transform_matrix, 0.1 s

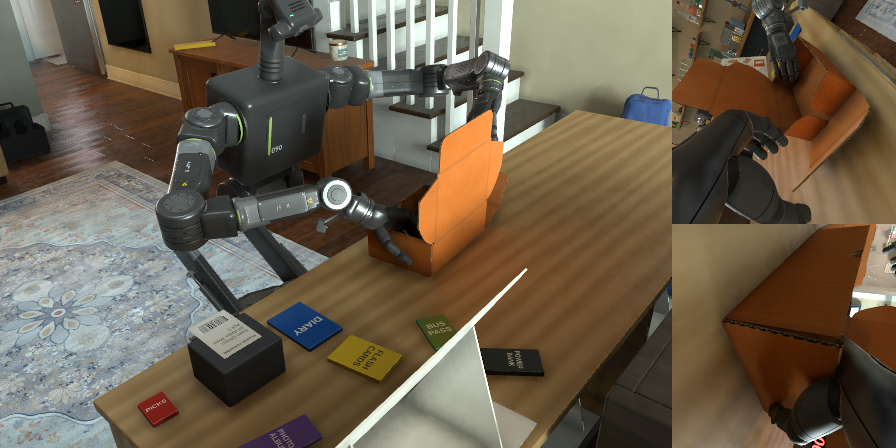R 597 -93 29, 75 -3 -66, -6 99 -11, 7, tips 14 31 123, 21 54 124, 4 52 124, -13 52 122, -28 54 109. L 539 287 140, 43 -13 -89, -7 98 -18, 68, tips 15 -5 125, 21 -88 126, 4 -87 125, -12 -86 121, -28 -88 109. Base. Camera 1282 -980 728, -63 61 -48, 72 69 -6
right matrix: -0.657 -0.064 0.751 0.597 -0.126 0.992 -0.026 -0.093 -0.743 -0.112 -0.660 0.029; gripper: 0.007; thumb: 0.014 0.031 0.123; index: 0.021 0.054 0.124; middle: 0.004 0.052 0.124; ring: -0.013 0.052 0.122; little: -0.028 0.054 0.109
left matrix: -0.902 -0.071 0.426 0.539 -0.140 0.981 -0.134 0.287 -0.408 -0.180 -0.895 0.140; gripper: 0.068; thumb: 0.015 -0.005 0.125; index: 0.021 -0.088 0.126; middle: 0.004 -0.087 0.125; ring: -0.012 -0.086 0.121; little: -0.028 -0.088 0.109
base: 0.000 0.000 0.000

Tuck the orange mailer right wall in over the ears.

right matrix: -0.636 -0.063 0.769 0.596 -0.128 0.991 -0.025 -0.094 -0.761 -0.114 -0.638 0.022; gripper: 0.000; thumb: 0.014 0.036 0.122; index: 0.021 0.052 0.123; middle: 0.004 0.051 0.123; ring: -0.013 0.052 0.121
left matrix: -0.887 -0.083 0.453 0.538 -0.142 0.985 -0.098 0.324 -0.438 -0.151 -0.886 0.134; gripper: 0.067; thumb: 0.015 -0.004 0.124; index: 0.021 -0.088 0.125; middle: 0.004 -0.086 0.126; ring: -0.012 -0.085 0.121; little: -0.028 -0.087 0.110
